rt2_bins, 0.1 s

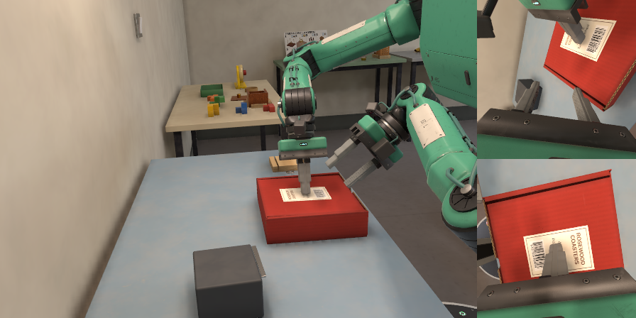R 472 5 77, -1 34 -94, 100 0 -1, 0. L 412 100 151, 77 -1 -64, -64 -14 -76, 58. Base. Camera 645 960 492, -2 -95 -32, -100 4 -6

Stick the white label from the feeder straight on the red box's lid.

0 128 128 129 128 128 128 251 134 143 132 122 140 130 83 128 128 128
